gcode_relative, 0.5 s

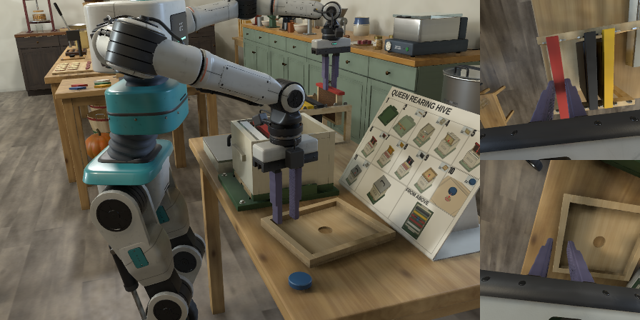R 423 -382 74, 0 0 -100, 86 51 0, 30. L 592 394 189, 0 0 -100, -94 -34 0, 21. Base. Camera 413 -1253 529, -9 93 -35, 100 8 -4

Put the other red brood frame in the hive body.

T2 G91 G1 X-4.6 Y-8.3 Z90.3 A0.0 B0.0 C0.0 S0.0
